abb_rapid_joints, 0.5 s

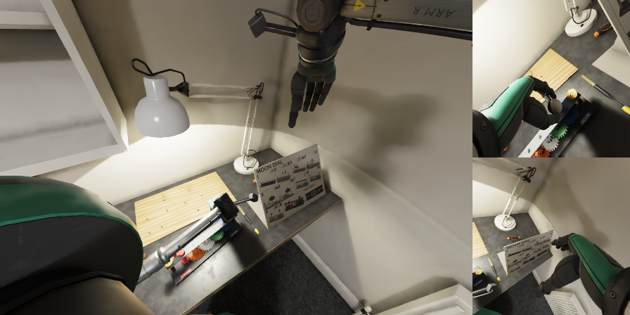R joints 117 8 -88 81 -101 89 -107, 489 86 574, 0 0 -100, 100 0 0, 96, tips 15 -12 123, 21 106 124, 4 106 125, -13 107 122, -28 104 102. L joints -5 22 -17 113 -15 -87 70, 398 271 132, -1 -1 -100, -66 -75 1, 29, tips 15 -24 124, 24 -68 125, 6 -67 125, -11 -43 56, -22 -42 51. Torso joints 392. Base. Camera 83 41 725, 70 38 -60, 47 -88 -1
T_ROB_R: MoveAbsJ [116.5,8.2,-88.0,81.2,-100.9,88.9,-107.2], vmax, fine, tool0;
T_ROB_R: g_MoveTo 96.0;
T_ROB_R: Set_thumb [14.9,-12.0,123.1];
T_ROB_R: Set_index [21.1,105.6,124.2];
T_ROB_R: Set_middle [3.9,106.3,125.3];
T_ROB_R: Set_ring [-12.6,106.7,121.6];
T_ROB_R: Set_little [-28.2,104.4,102.2];
T_ROB_L: MoveAbsJ [-5.3,22.4,-16.6,112.8,-14.9,-87.2,69.9], vmax, fine, tool0;
T_ROB_L: g_MoveTo 28.9;
T_ROB_L: Set_thumb [14.8,-23.5,124.1];
T_ROB_L: Set_index [23.5,-67.5,125.0];
T_ROB_L: Set_middle [6.0,-67.4,125.4];
T_ROB_L: Set_ring [-10.5,-43.3,55.6];
T_ROB_L: Set_little [-22.0,-41.8,50.6];
Set_torso [392.1];
Set_base [0.0,0.0,0.0];

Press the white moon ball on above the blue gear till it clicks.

T_ROB_L: MoveAbsJ [-5.4,22.2,-16.8,111.6,-15.2,-85.9,70.4], vmax, fine, tool0;
T_ROB_L: g_MoveTo 14.0;
T_ROB_L: Set_thumb [15.3,-36.5,121.2];
T_ROB_L: Set_index [22.8,-62.0,123.9];
T_ROB_L: Set_middle [5.6,-61.5,123.4];
T_ROB_L: Set_ring [-10.3,-42.8,55.6];
T_ROB_L: Set_little [-21.4,-41.4,51.4];
Set_base [0.1,0.0,0.0];
